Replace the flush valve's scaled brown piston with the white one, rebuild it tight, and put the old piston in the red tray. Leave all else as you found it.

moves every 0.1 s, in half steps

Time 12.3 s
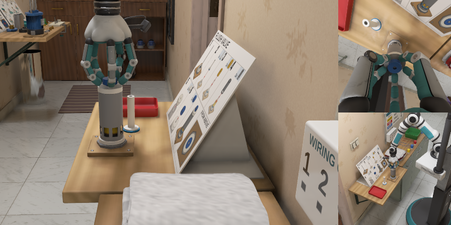C520 R463560479500600500454500411042t500471647i527491647m517523647r483524647l472491646e418407467

R498498499500604500500
R498498499500604500500
R498498499500576500500
R497496498500534500500
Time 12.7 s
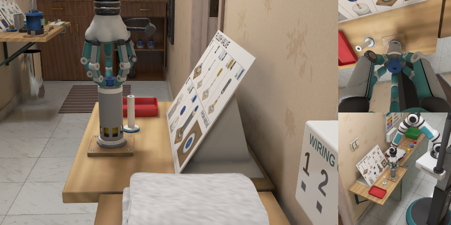C520 R464560480500600500411500454042t500471647i527491647m517523647r483524647l472491646e418407467

hold
R498498499
Ri499500500r500499500
R498498499500498500500t500504500i496501500m498497500r502497500l503501500
R497498498500496500500t500505500i495502500m497496500r503496500l504501500
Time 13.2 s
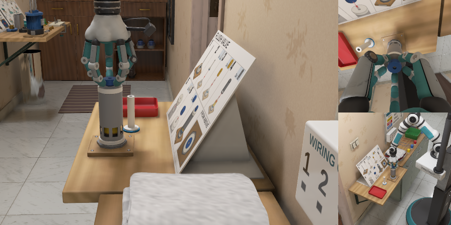C520 R463560480500600500410500456039t500473647i526492647m516522647r484522647l474491646e418407467

R498498499500492500500t500505500i495502500m497496500r503496500l504501500
R498498499500488500500t500505500i495502500m497496500r503496500l504502500
R498498499500462500500t500504500m497496500r502496500l504502500
R497498498500424500500t500501499i497500498m499499499r501498499l501500499
